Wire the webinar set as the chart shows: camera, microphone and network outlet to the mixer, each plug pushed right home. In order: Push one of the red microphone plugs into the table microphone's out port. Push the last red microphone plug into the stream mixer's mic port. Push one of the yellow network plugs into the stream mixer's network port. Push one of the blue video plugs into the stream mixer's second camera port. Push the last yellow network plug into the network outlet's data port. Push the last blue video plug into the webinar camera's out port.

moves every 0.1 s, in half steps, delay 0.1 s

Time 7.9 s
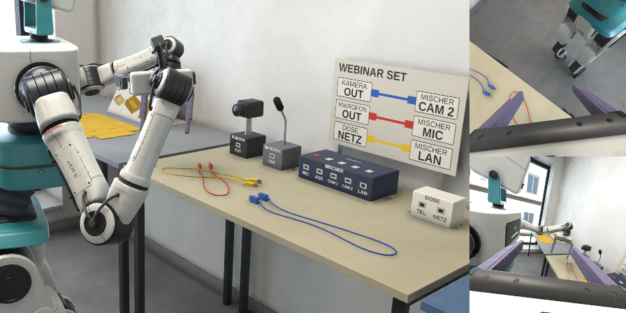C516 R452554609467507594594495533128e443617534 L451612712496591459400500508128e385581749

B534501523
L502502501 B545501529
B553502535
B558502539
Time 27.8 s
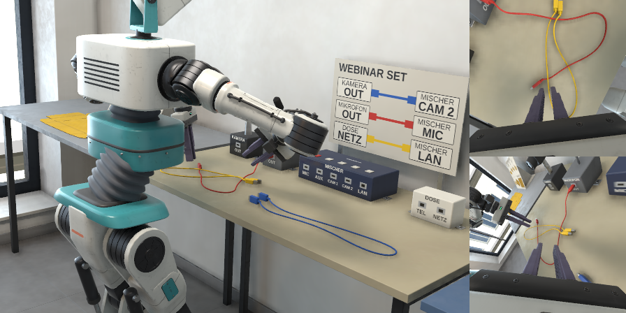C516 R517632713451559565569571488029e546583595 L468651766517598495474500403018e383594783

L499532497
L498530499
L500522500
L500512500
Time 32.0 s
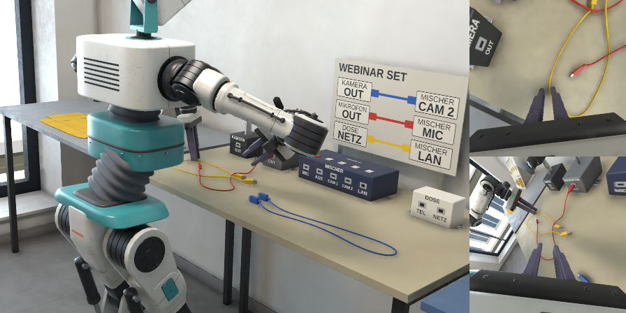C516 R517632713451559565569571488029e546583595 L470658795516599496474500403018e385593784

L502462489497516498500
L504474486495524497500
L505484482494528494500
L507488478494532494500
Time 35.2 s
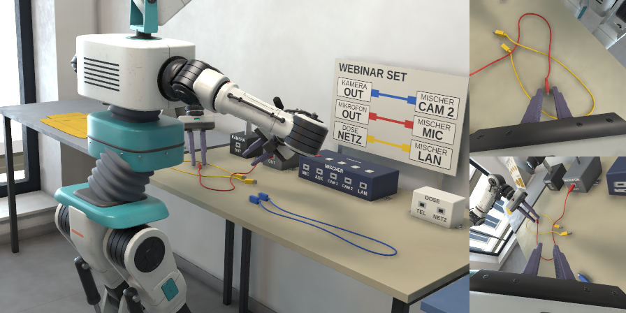C516 R517632713451559565569571488029e546583595 L474658775512591461404501473027e394595783

hold
hold
hold
L501496498
L506476494499502497500
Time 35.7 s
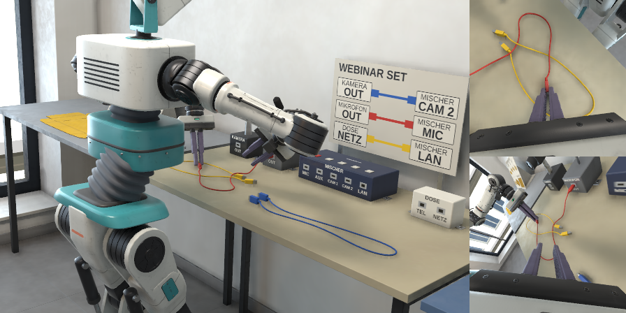C516 R517632713451559565569571488029e546583595 L474658775512591461404501473008e394595783

L514456485500504493500
L525456468501508484500
L538466451501512477500
L550476440501516472500
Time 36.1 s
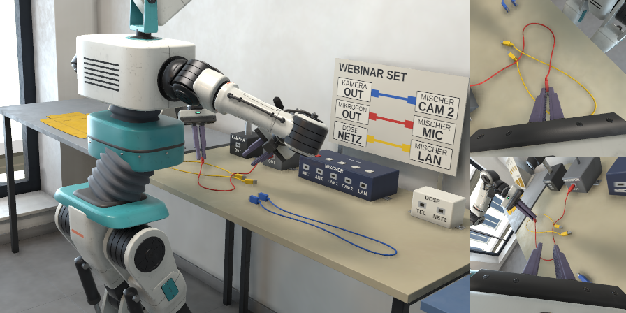C516 R517632713451559565569571488029e546583595 L478650772516591461403507476008e393594784

L558480432501518469500
L560482429500518467500
L560482429500518467500
L558482428500518467500
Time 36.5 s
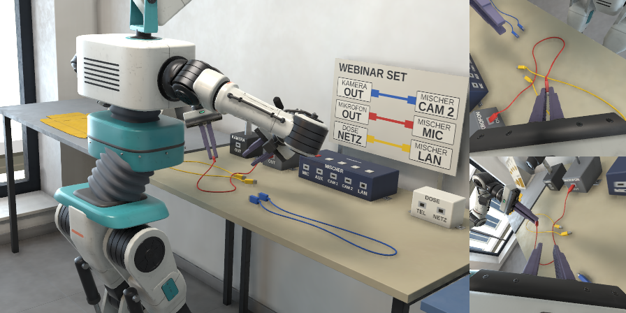C516 R517632713451559565569571488029e546583595 L490646757531586459405530489008e394598782

L558480428500518467500
L558480428500518467500
L557480430500518467500
L553482432501516469500
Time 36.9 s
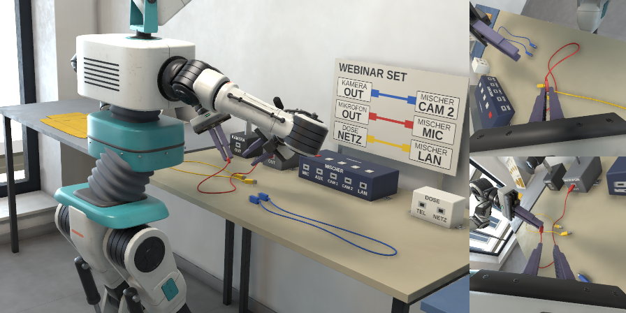C516 R517632713451559565569571488029e546583595 L503641741546576454415553502008e398603779

L547482438501514472500
R500500500497500501500 L535486456501510479500
R500500500496498500500 L523492472500506486500
L510496488500504493500
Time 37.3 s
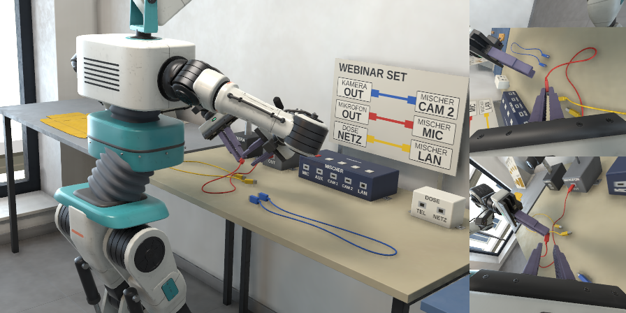C516 R517632713451559564569571487029e546583596 L513637728555566449428568512008e404608775

hold
L500500500
hold
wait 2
R491510513e505504515
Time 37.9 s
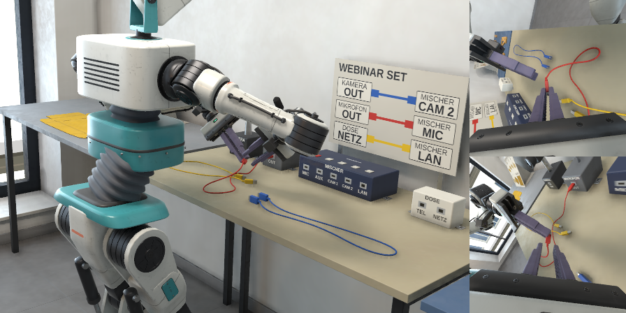C516 R517632713451560563570571487029e546583596 L514637726556565448430571513008e404608774

R483520527
R481524533
R483522530
R486516522
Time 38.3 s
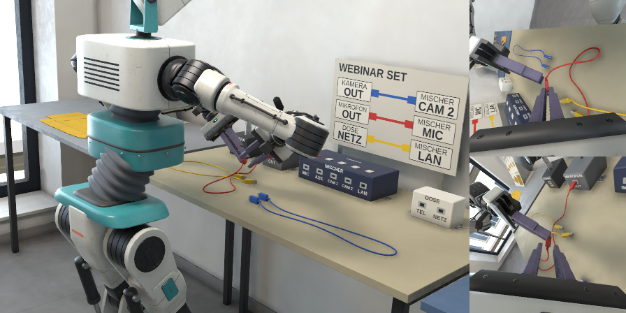C516 R514636718451560563569571487029e547586601 L514637726556565448430571513008e404608774

R491510513502500501500
R496506507
R499502502
R500500500
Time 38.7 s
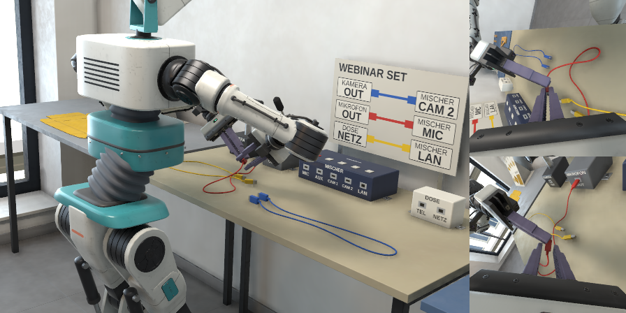C516 R512638722450559563569571488029e547589604 L514637726556565448430571513008e404608774

R500500500498500499471
hold
hold
hold
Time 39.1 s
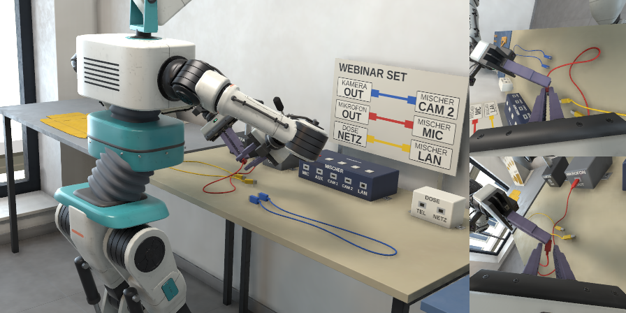C516 R512639722451560563569571487029e547589605 L514637726556565448430571513008e404608774

hold
hold
L500500500500500500514
L500500500500500500510
hold
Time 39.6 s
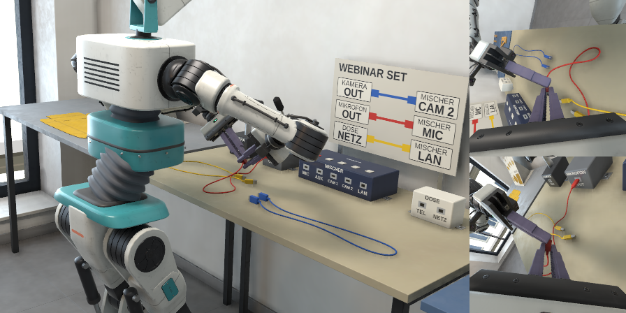C516 R512639722451560563570571487015e547589605 L514637726556565448430571513008e404608774

hold
L499496502
L488484516
R504500500501500498500 L473470530
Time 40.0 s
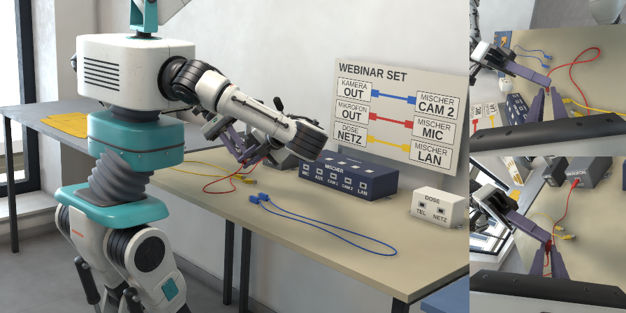C516 R512639722451560563570571487015e547589605 L514636727556565448430571513018e404608774

R529506499495510490500 L466460535
R555512500489520481500 L468460532
R565516499485522476500 L479476518
R568516498486522474500 L494494506
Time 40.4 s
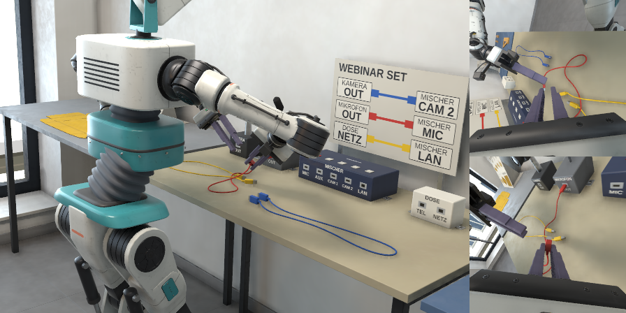C516 R520640722463568564574563477015e548586604 L507628734556565449430571513018e398604778

R568514498486522474500
R569514496486524474500
R569514496486524474500
R566514497486522474500
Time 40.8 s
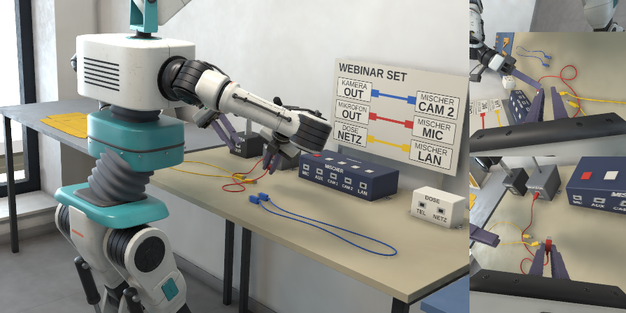C516 R535644721488579560579544457015e549584606 L507628734556565448430571513018e397603779

R565512499486524474500
R563510502486524474500
R550510518486522474500
R534510536485522476500
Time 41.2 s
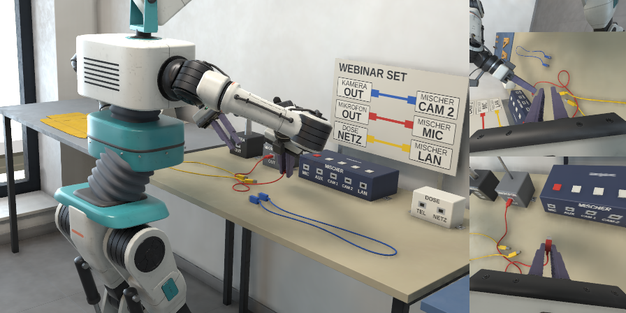C516 R549646721514585550577523440015e551585612 L507628734556565448430571513018e397603779

R519508555486522477500
R512506567488520478500e492518616
R509508563490516482500e489510600
R514510552494510487500
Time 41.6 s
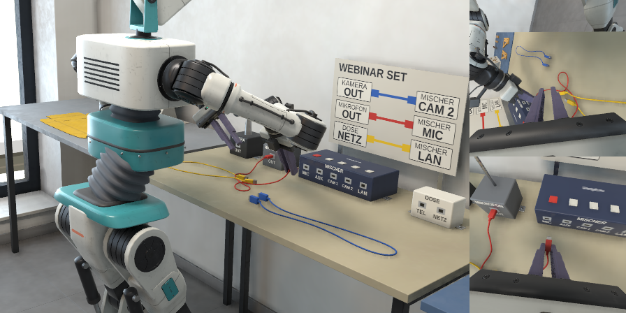C516 R553648734535586538568504427015e550590633 L507628734556565448430571513018e397603779

R516512534
R516510520
R516504515
R517500518
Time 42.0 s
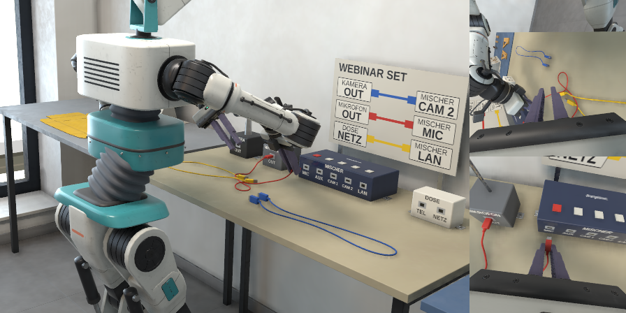C516 R557651741540585535566500425015e548591644 L507628734556565448430571513018e397603779

R511500512
R505500503500502500500
hold
hold
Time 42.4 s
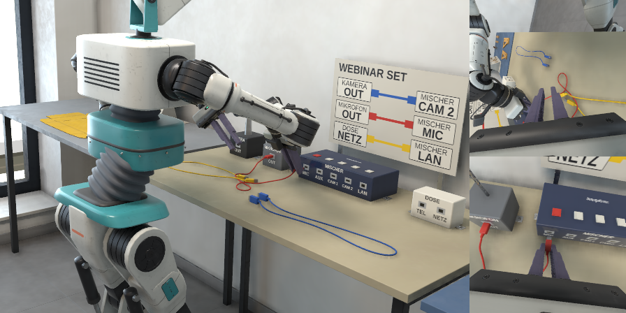C516 R559651743540585535566500425015e548591646 L507628734556565448430571513018e397603779

R501498506
R505498510500498500500
R508498510
R509500508
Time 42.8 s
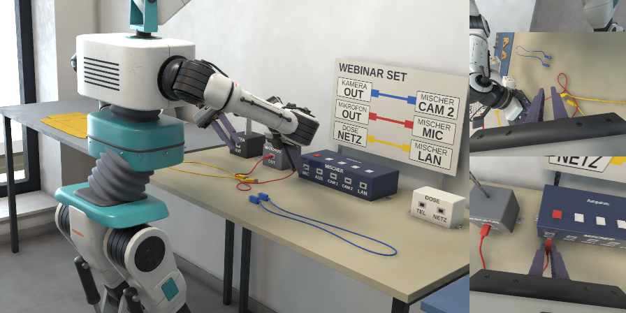C516 R560650744540585535566500425015e548591647 L507628734556565448430571513018e397603779

R507500507
R507500507
R508500505
R509498508
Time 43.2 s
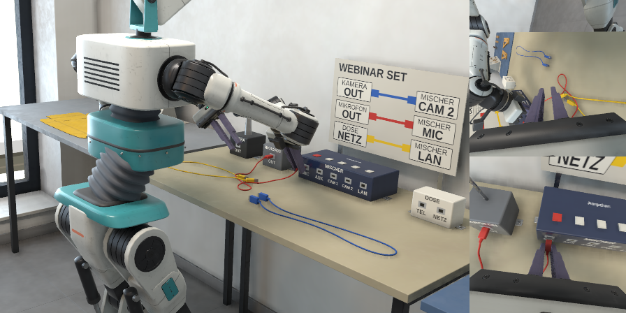C516 R561650746539585535566500425015e547590648 L507628734556565448430571513018e397603779

R512498510
R515498514
R516498515
R516498515
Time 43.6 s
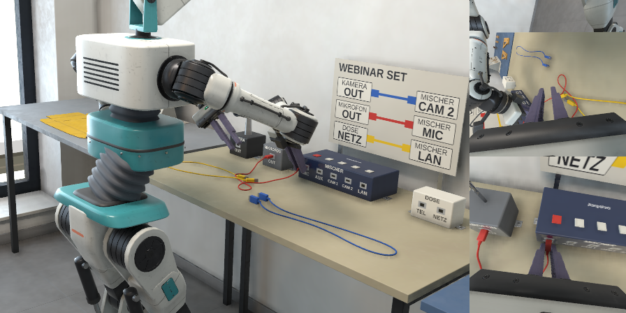C516 R563650747539586534566500425015e547590649 L507628734556565448430571513018e397603779

hold
hold
hold
R507498507
R502498501505500496515
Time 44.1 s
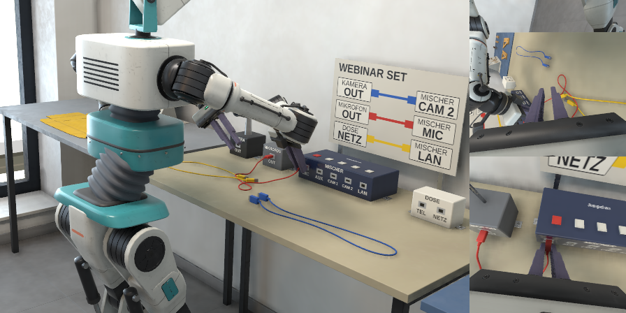C516 R563650747539586534566500425015e547590650 L507628734556565448430571513018e397603778

R500498500
hold
hold
hold
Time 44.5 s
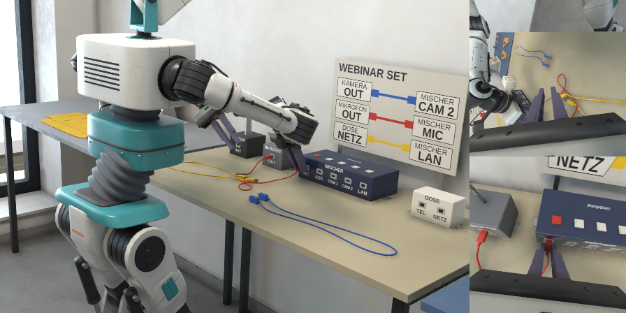C516 R563650747540585535566500425027e547590649 L507628734556565448430571513018e397603779

hold
R497498498 L500500500500498500503
R485476486 L508504503496486507500
R474452474502498504497 L516508505492472512500
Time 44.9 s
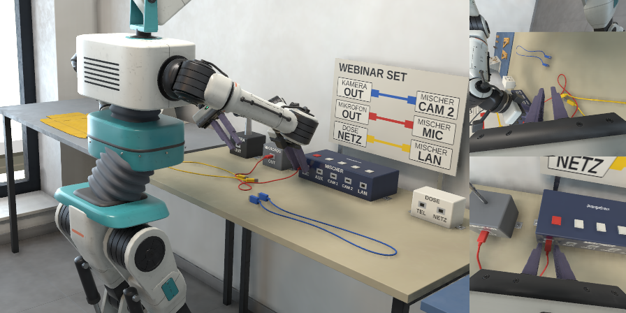C516 R563650747540584535566500425030e547590649 L507628734556565449430571512018e397603779

R469452463506496509500 L520508506493466515500
R466462452512496515500 L520510506492466516500
R463474443518494521500 L519510507492466516500
R462482437523492524500 L517510506492466516500
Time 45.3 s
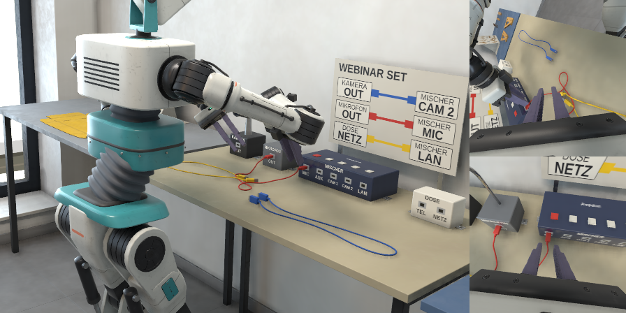C516 R556640739534585541568508427027e551588638 L511630735560568458423563491021e400604778

R459486434524490525500e500484377 L517510506491466513500
R458486433523490527500 L517510506491466513500
R458484433523490527500 L517510506492466516500
R459482434523490527500 L519510507492466516500
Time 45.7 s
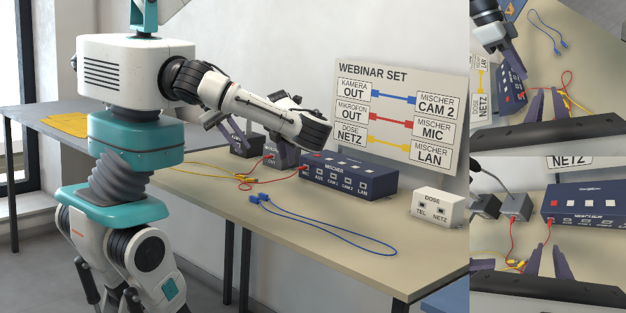C516 R547636724516580557568533435027e551585612 L515632737561573469421552467021e404605776

R460482432525488528500 L517510506492468516500
R458482433525488528500 L517510506493468515500e535510482
R461482435522490526500 L517510506493466515500
R466484442519492522500 L516512505492466516500
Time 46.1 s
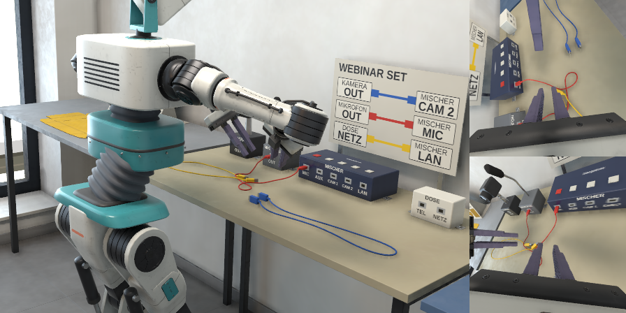C516 R538632709495570572564557449027e543573587 L519635738558579480427540444021e412607773

R476486459515494517500 L515510507492466516500
R488492474510496511500 L515510507493466515500
R496496488506498506500 L516510505493466515500
L516510505490466515500
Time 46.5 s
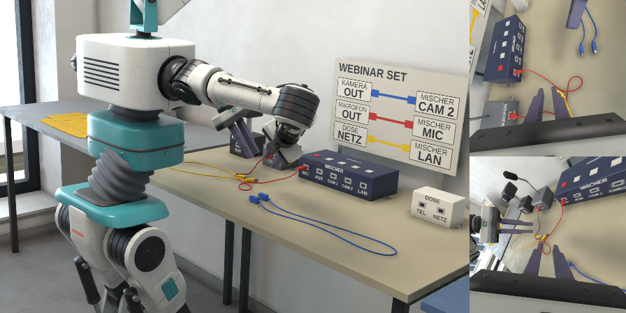C516 R532629700484560579558570459027e537563576 L522637740552584489440527425021e421607770

R499500502500500500500 L514510504490468515500
L514510504493468515500
L514510504493466515500
L514510504493466515500
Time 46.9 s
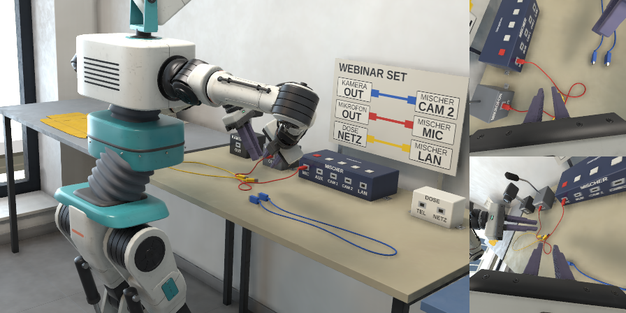C516 R532629699484559579557571459027e536562576 L526639741544590495459515410021e430606765

L514510504492468516500
L514510504492468516500
L513510501493468515500
L512514500494470513500e531480489
